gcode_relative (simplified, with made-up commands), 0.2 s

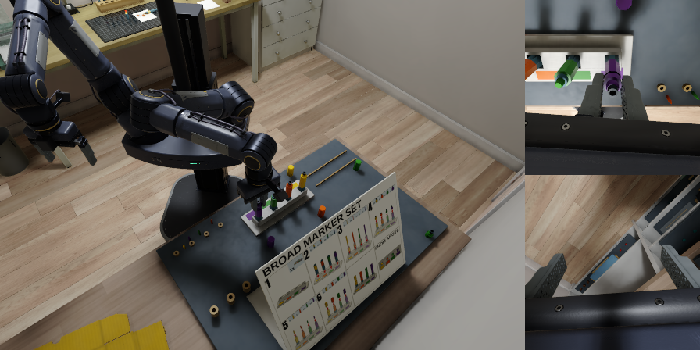R 390 -201 1077, 0 0 -100, 0 100 0, 110. L 418 322 971, 0 0 -100, 62 -78 0, 20. Base. Camera 905 366 1726, -62 -4 -78, -9 100 2

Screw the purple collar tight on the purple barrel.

T2 G91 G1 X-0.1 Y0.0 Z0.0 A-0.1 B-0.4 C0.1 S16.8
